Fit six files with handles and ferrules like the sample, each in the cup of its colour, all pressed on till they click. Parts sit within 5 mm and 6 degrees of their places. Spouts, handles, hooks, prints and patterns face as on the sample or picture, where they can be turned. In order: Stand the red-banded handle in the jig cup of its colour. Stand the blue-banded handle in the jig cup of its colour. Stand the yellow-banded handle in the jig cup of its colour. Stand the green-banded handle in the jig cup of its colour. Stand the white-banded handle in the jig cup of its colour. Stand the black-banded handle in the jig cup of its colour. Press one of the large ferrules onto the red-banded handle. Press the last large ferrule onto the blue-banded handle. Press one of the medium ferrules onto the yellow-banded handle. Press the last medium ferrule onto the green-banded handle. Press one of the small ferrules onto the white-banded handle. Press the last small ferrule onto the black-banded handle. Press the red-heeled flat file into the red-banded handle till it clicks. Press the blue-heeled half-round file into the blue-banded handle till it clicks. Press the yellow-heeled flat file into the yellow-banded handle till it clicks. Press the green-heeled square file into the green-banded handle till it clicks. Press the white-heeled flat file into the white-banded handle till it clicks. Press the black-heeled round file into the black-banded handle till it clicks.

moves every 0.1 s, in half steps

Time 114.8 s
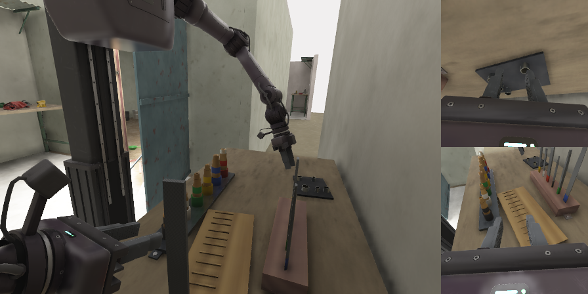C517 R473557320546537581587500450038e409454283 L572581454530592475563501578035e513460505

L552516500
L529508500
L511502501
L502500501
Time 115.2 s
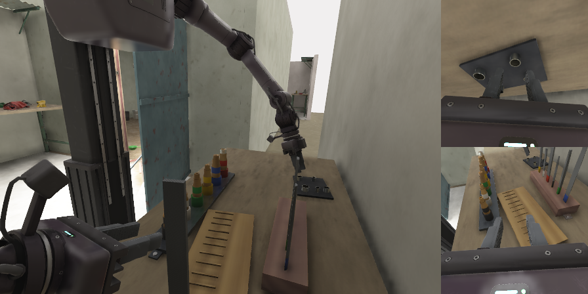C517 R472557320546537581587500450038e409454283 L580584453530592475564500577035e516463499

hold
hold
L495502483e508500485
L493504460
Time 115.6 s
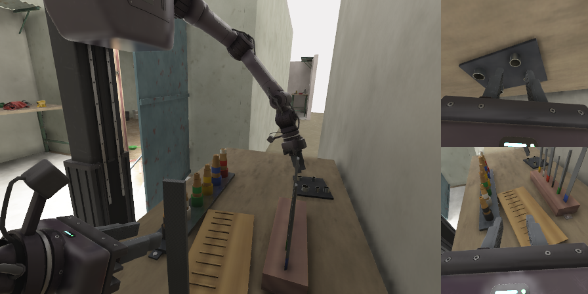C517 R472557320546537581587500450038e409454283 L580584452530592475564500577035e517463498

L493506440
L491508430
L490510426
L490512434
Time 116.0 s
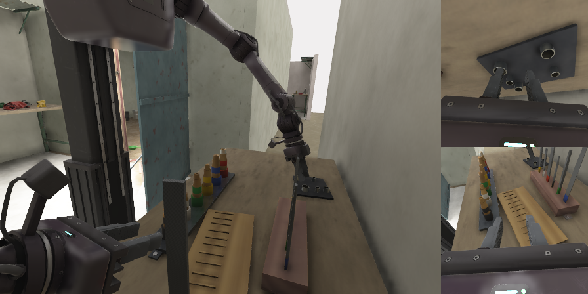C517 R472557320546537581587500450038e409454283 L579586439530592475564500577035e519467490

L492518458
L497522482
L497520497
L496516501
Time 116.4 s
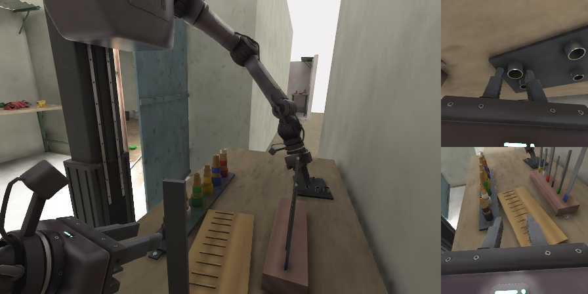C517 R472557320546537581587500450038e409454283 L578591431530592475564500577035e520471484

L499512504
L501506502
L498502501
hold
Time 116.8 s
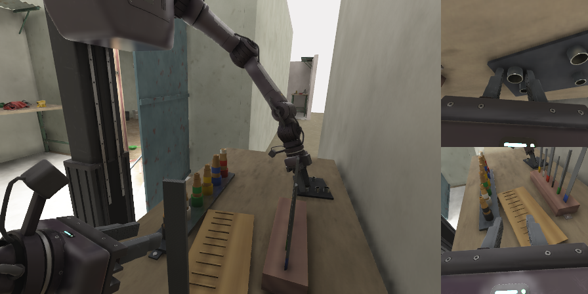C517 R472557320546537581587500450038e409454283 L578593431530592475564500577035e519472483

L499498502500500500464
L499498502
hold
hold
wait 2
